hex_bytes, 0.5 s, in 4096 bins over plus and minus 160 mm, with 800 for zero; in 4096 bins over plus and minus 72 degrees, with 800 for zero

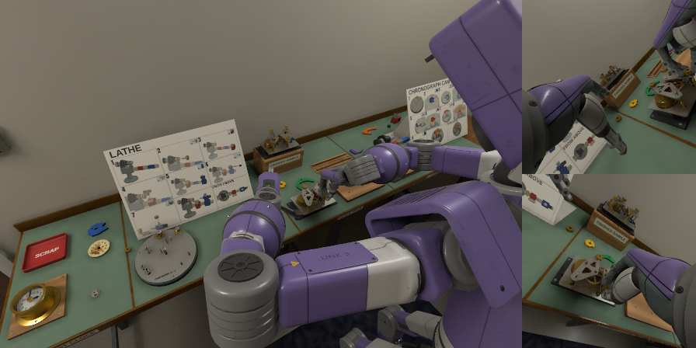R 226 635 602, 0 100 0, -32 0 95, 9, tips 14 35 125, 25 58 126, 6 59 125, -10 43 56. L 36 593 572, -1 89 45, -9 45 -89, 96, tips 15 12 123, 24 -105 124, 6 -106 125, -10 -40 66. Base. Camera 713, 0 67 74, 100 0 0

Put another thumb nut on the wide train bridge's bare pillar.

7FD80280C8027FA347D8E7D172983681B89182380487181B800800800800800800800800800000800800800800800800800800800800800800800800800
